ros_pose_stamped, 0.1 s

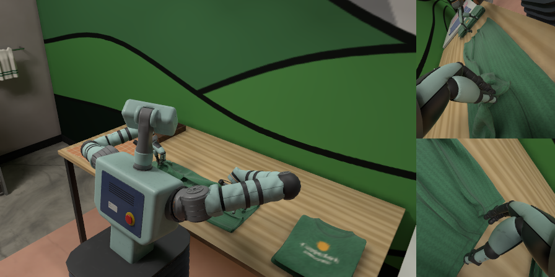R 439 -181 63, -27 0 -96, 96 0 -27, 70, tips 12 -2 104, 18 81 105, 3 80 105. L 440 328 98, 0 -2 -100, -18 98 -2, 0, tips 13 -32 106, 18 -43 106, 7 -43 108. Base. Camera -587 -801 1020, 70 55 -45, 63 -78 3
right_pose: {position: {x: 0.4391, y: -0.1809, z: 0.0626}, orientation: {x: -0.700, y: -0.701, z: 0.097, w: 0.097}}
right_gripper: {position: 0.0704}
right_thumb: {thumb_x: 0.0125, thumb_y: -0.0024, thumb_z: 0.1044}
right_index: {index_x: 0.0181, index_y: 0.0809, index_z: 0.1055}
right_middle: {middle_x: 0.0035, middle_y: 0.0804, middle_z: 0.1052}
left_pose: {position: {x: 0.4399, y: 0.3275, z: 0.0982}, orientation: {x: -0.091, y: 0.996, z: -0.010, w: 0.001}}
left_gripper: {position: 0.0000}
left_thumb: {thumb_x: 0.0132, thumb_y: -0.0322, thumb_z: 0.1063}
left_index: {index_x: 0.0182, index_y: -0.0426, index_z: 0.1057}
left_middle: {middle_x: 0.0075, middle_y: -0.0432, middle_z: 0.1078}
base: {forward: 0.0000, left: 0.0000, turn_left: 0.000}

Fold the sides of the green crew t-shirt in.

right_pose: {position: {x: 0.4390, y: -0.1811, z: 0.0626}, orientation: {x: -0.700, y: -0.701, z: 0.097, w: 0.097}}
right_gripper: {position: 0.0700}
right_thumb: {thumb_x: 0.0125, thumb_y: -0.0014, thumb_z: 0.1044}
right_index: {index_x: 0.0180, index_y: 0.0809, index_z: 0.1055}
right_middle: {middle_x: 0.0036, middle_y: 0.0805, middle_z: 0.1052}
left_pose: {position: {x: 0.4379, y: 0.3312, z: 0.0925}, orientation: {x: -0.091, y: 0.996, z: -0.010, w: 0.001}}
left_thumb: {thumb_x: 0.0154, thumb_y: -0.0609, thumb_z: 0.0949}
left_index: {index_x: 0.0162, index_y: -0.0273, index_z: 0.0991}
left_middle: {middle_x: 0.0039, middle_y: -0.0312, middle_z: 0.1014}
base: {forward: -0.0001, left: 0.0000, turn_left: 0.000}
